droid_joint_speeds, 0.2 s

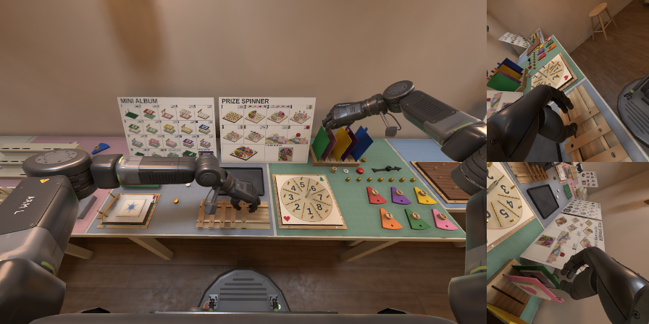R joints 90 47 -93 47 136 -64 -112, 642 -363 194, 49 3 -87, 1 100 3, 7, tips 15 36 124, 24 58 125, 6 58 125, -10 40 66, -22 39 60. L joints 77 33 -100 110 83 -42 -17, 349 -5 56, -1 0 -100, 2 100 0, 27, tips 15 -25 124, 24 -68 126, 6 -68 125, -10 -40 66, -22 -39 59. Torso joints 316. Base. Head 0 47. Camera 86 -1 605, 66 0 -75, 0 -100 0

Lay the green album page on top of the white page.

[-0.02, -0.06, 0.01, -0.09, 0.00, -0.02, -0.03, 0.92, 0.000, 0.000, 0.000, 0.000, 0.000, 0.000, 0.000, 0.000, 0.000, 0.000, 0.000, 0.000, 0.000, 0.000, 0.000, -0.05, -0.01, -0.02, -0.03, -0.04, 0.03, -0.01, 0.71, 0.000, 0.000, 0.000, 0.000, 0.000, 0.000, 0.000, 0.000, 0.000, 0.000, 0.000, 0.000, 0.000, 0.000, 0.000, 0.000, 0.000, 0.000, 0.00, 0.00, 0.00]
